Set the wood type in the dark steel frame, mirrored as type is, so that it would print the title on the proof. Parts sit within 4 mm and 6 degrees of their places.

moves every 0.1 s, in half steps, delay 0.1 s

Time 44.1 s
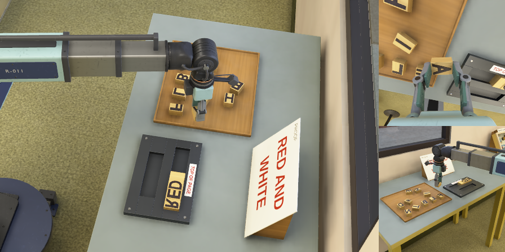C552 R520841531500600501528501404041e496784531

R470502400498410499500
R470504400498410499500
R470508400499412502500
R470510400499414502500
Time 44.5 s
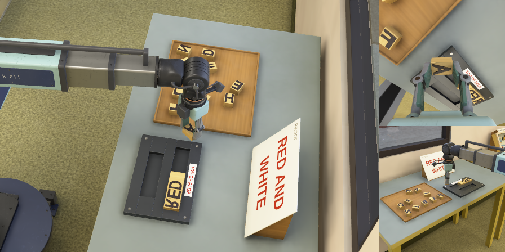C552 R514842513500600500572500431041e490785516

R469514401500418500500
R471518405500426500500
R475518422498440499500
R482516442498456499500
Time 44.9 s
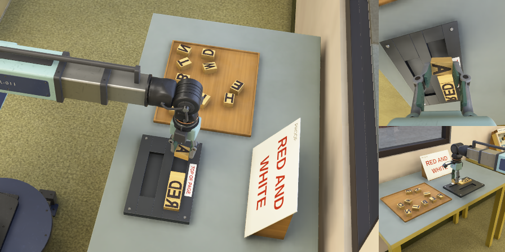C552 R509844497500600501596500471041e485787501

R489512468498474499500
R495506485
hold
hold
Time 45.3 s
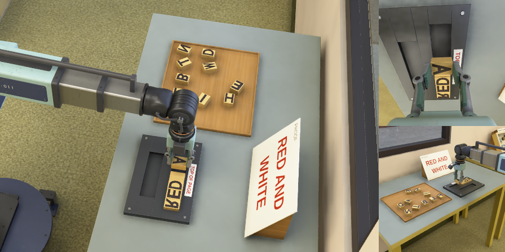C552 R507846491500600500599500486041e483788495

hold
R500510500
R500520500
R500528500
R500528500
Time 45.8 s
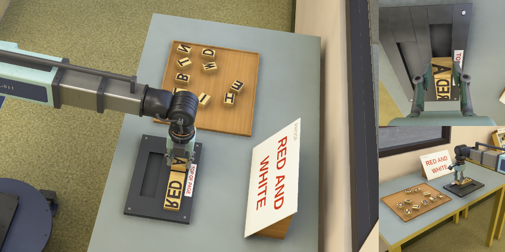C552 R507848491500600500599500486041e483790495

R501526498
R501522498
R501516498
R499510497500500500513
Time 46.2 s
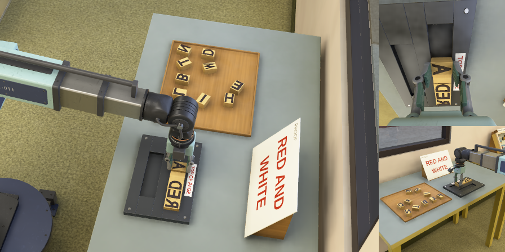C552 R508853491500600500599500486041e483794495

hold
hold
hold
R500498500
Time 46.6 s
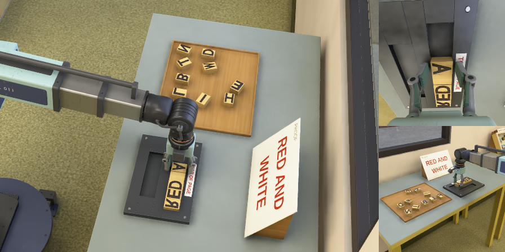C552 R507854490500600500599500486054e483795495

R500484500
R501468503
R500454519
R500450538500502500500
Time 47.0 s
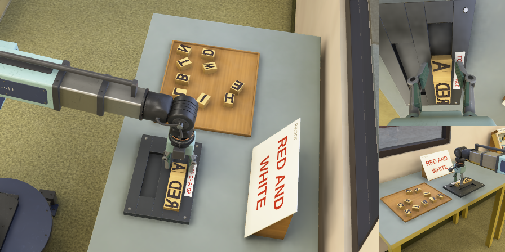C552 R508850490500600500599500486054e483793495

R501460571500504500500
R502472597500506500500
R502486619502508501500
R503494629502508501500
